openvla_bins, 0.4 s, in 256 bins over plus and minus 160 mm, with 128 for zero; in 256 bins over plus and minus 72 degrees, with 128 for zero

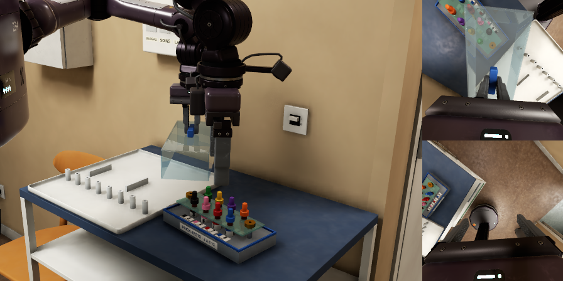R 12 33 748, -2 95 31, 5 31 -95, 110. L -53 -32 1328, -2 95 32, -100 -4 8, 16. Base. Camera 620, 2 -95 -31

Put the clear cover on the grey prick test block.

128 128 128 128 128 128 255 150 136 81 129 101 118 0 128 128 128
